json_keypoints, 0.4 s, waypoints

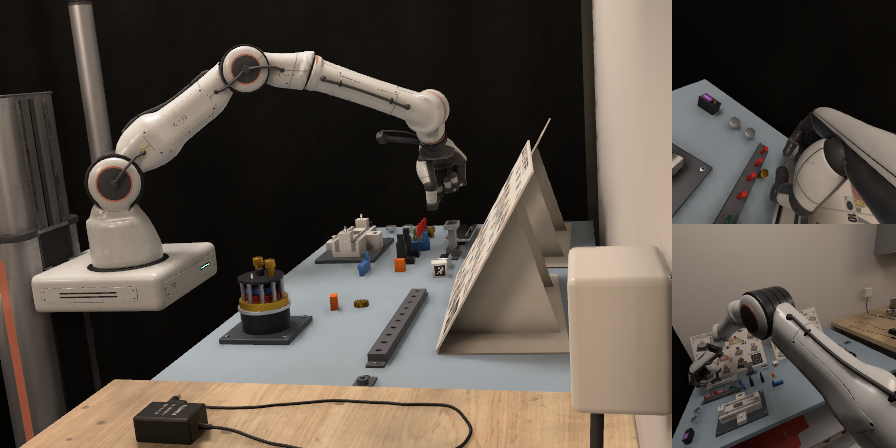R 667 435 69, 1 5 -100, 3 100 5, 9, tips 24 45 154, 25 88 156, 9 61 105, -14 57 94, -30 56 85. Base. Camera 937 -1484 424, -26 95 -19, 96 25 -9
{"arm": {"points": [666.7, 428.8, 189.0, 666.9, 420.8, 68.4, 667.8, 449.4, 69.9], "thumb": [24.2, 44.8, 154.2], "index": [24.9, 88.0, 156.5], "middle": [9.2, 61.4, 105.1], "ring": [-13.9, 56.9, 93.9], "little": [-30.5, 55.7, 84.5]}, "base": [0.0, 0.0, 0.000]}

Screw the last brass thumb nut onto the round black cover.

{"arm": {"points": [659.3, 418.1, 129.9, 658.6, 410.7, 9.3, 659.6, 439.6, 10.9], "thumb": [24.3, 44.8, 154.2], "index": [25.4, 86.8, 156.3], "middle": [8.8, 61.6, 104.9], "ring": [-13.9, 57.0, 93.6], "little": [-30.1, 55.7, 84.4]}, "base": [0.0, 0.1, 0.000]}
